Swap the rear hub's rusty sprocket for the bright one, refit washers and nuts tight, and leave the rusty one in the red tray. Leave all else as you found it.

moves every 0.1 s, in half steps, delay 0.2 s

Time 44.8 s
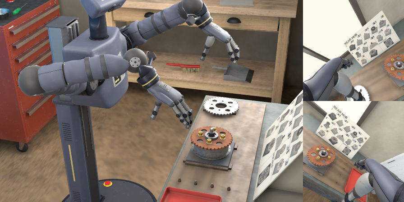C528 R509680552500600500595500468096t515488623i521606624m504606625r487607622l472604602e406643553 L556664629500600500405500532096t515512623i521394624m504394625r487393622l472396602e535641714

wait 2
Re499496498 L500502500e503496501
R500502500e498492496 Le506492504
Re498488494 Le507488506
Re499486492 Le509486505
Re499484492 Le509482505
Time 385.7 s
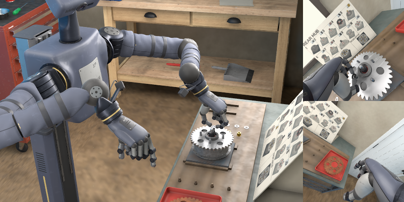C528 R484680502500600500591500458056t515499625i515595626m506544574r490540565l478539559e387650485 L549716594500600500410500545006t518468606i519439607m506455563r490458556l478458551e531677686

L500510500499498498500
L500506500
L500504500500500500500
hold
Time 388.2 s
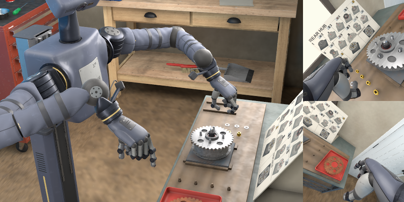C528 R484680502500600500591500458056t515499625i515595626m506544574r490540565l478539559e387650485 L564719625501600500422500563018t517476606i517431607m506457574r490460566l478461559e518672715

L521558543500510500500
L511556526500506500500
L507550510500504500500
L502536504
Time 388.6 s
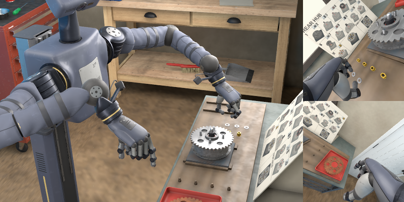C528 R484680502500600500591500458056t515499625i515595626m506544574r490540565l478539559e387650485 L568730633500600500426500568018t517476606i517431607m506457574r490460566l478461559e514673721

L500520500
hold
hold
hold
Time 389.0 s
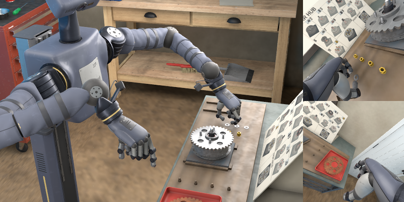C528 R484680502500600500591500458056t515499625i515595626m506544574r490540565l478539559e387650485 L568735633500600500427500568018t517476606i517431607m506457574r490460566l478461559e513675720

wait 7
L500502500
L500508500
L500514500
L500516500
L500514500
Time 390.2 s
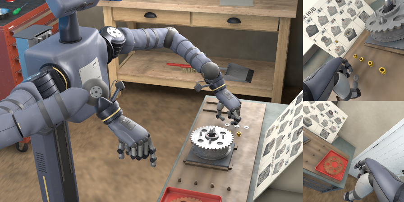C528 R484680502500600500591500458056t515499625i515595626m506544574r490540565l478539559e387650485 L568736633500600500427500568018t517476606i517431607m506457574r490460566l478461559e513675720

L500510500
hold
hold
Lt500496500i500504501
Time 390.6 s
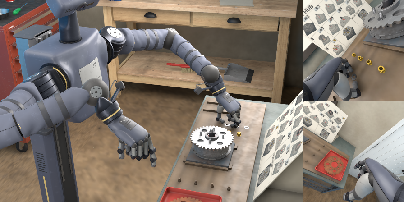C528 R484680502500600500591500458056t515499625i515595626m506544574r490540565l478539559e387650485 L568738633500600500427500568017t517476606i517431607m506457574r490460566l478461559e514676720

Lt500495500
Li500505500
Lt500497500i501505500
Li501505500
Lt500498500i500505500
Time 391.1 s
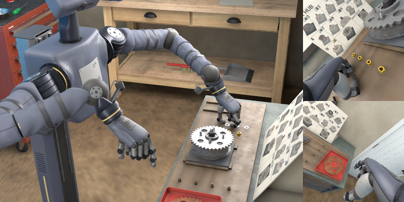C528 R484680502500600500591500458056t515499625i515595626m506544574r490540565l478539559e387650485 L568738633500600500427500568011t517472606i517434608m506457574r490460566l478461559e514676720

Lt500498500i500505500
Lt500497500i500505500
Lt500497500i500505500
Lt500499499i500502499
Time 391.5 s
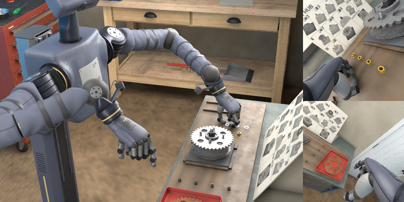C528 R484680502500600500591500458056t515499625i515595626m506544574r490540565l478539559e387650485 L568738633500600500427500568006t517469607i518440608m506457574r490460566l478461559e514676720

Lt501496497i501504497m500500498r500499498l501500498
Lt501493496i501507496m500500497r500500497
Lm500500497l501500497
Lt501492496i502509496m500500497r500500497
